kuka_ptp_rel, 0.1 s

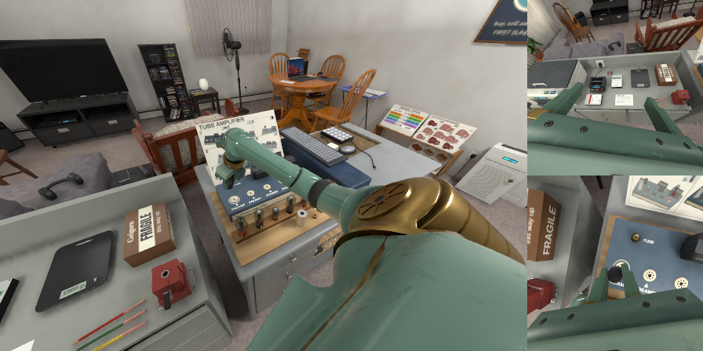R joints 38 40 -16 100 86 -121 56, 540 -354 155, 32 4 -95, 9 -100 -1, 23. L joints 14 83 57 120 -119 115 -42, 373 426 559, 82 -18 -55, -40 -86 -32, 110. Torso joints 320. Base. Head -50 40. Camera 128 -65 606, 49 -59 -64, -77 -64 0

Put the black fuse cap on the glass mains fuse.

R: PTP_REL {A1 1.89, A2 -0.89, A3 0.21, A4 -5.13, A5 -2.12, A6 2.81, A7 -6.26}
R: GRIP(20.0)
L: PTP_REL {A1 0.00, A2 -0.05, A3 0.04, A4 0.02, A5 -0.04, A6 0.06, A7 -0.04}
